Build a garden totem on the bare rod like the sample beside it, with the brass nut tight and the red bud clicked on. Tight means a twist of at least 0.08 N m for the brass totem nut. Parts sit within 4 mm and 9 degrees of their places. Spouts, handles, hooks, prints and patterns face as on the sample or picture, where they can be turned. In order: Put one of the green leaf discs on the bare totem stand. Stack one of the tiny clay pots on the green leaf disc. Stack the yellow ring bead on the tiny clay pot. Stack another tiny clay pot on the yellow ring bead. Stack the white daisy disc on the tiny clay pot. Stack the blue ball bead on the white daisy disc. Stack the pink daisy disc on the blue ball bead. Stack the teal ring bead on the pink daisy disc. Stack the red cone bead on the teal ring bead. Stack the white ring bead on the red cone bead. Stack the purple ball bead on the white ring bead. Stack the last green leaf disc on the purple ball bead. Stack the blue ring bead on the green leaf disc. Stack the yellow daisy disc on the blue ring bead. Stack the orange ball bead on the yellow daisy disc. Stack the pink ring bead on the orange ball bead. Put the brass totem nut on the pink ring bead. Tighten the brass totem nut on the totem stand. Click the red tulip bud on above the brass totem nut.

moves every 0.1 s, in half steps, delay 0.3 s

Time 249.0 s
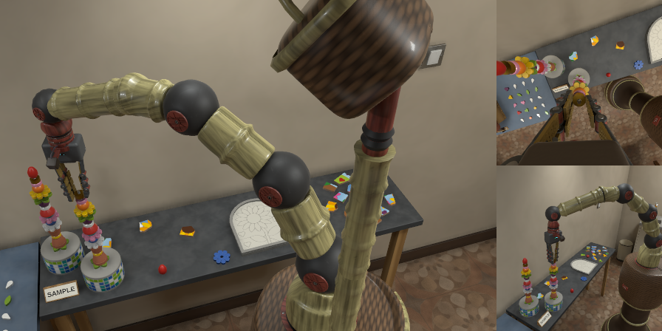C540 R378732497500600500598500483026e469635452

R506500500500608500500
R506500500500608500500
R506500500500608500500
R506500500500602500500
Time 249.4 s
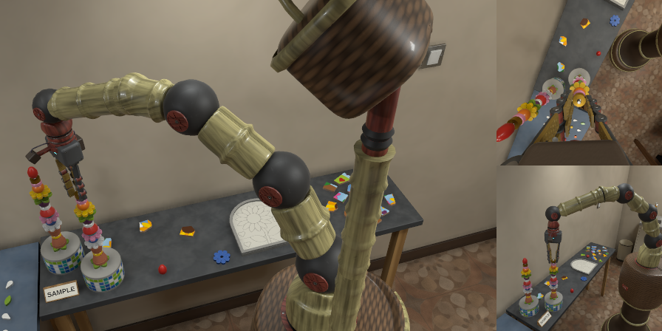C540 R378732497500600500556500417026e469635452

R507500498500564500500
R505500497501524498500
hold
hold
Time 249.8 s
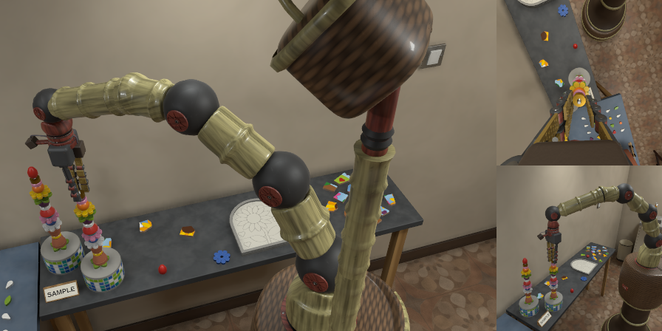C540 R378732497500600500485500401026e470635452

R503496500500500500500
hold
R504496498
hold
